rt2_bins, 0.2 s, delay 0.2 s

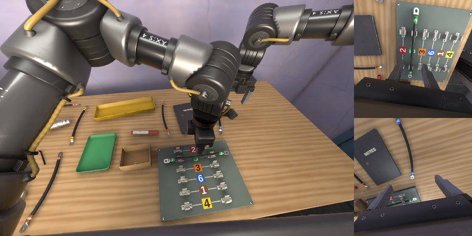R 544 -262 1015, 0 0 -100, 0 -100 0, 110. L 358 -93 990, 0 1 -100, -100 5 0, 46. Base. Camera 128 -5 1390, 66 -4 -75, -6 -100 0

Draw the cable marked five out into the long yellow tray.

0 128 128 128 128 128 128 0 128 128 128 129 127 130 148 128 128 128
